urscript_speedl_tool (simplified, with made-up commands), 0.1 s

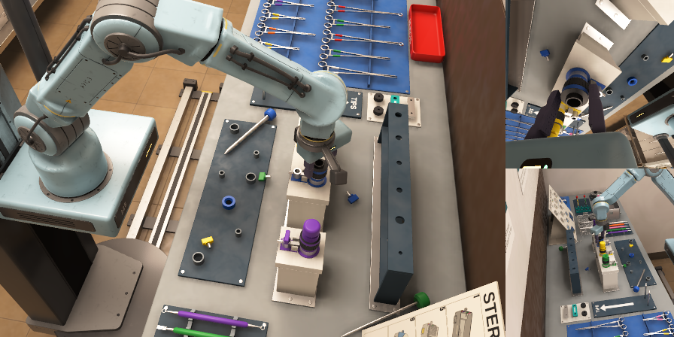R 114 755 611, 0 100 0, -82 0 -57, 43. Base. Camera 917, 0 77 63, 100 0 0

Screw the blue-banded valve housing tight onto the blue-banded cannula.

speedl(in_tool([0.003, -0.002, -0.001, 0.00, 0.00, -0.18]), a=5)
rq_move(238)
set_base([0.000, 0.000, 0.00])
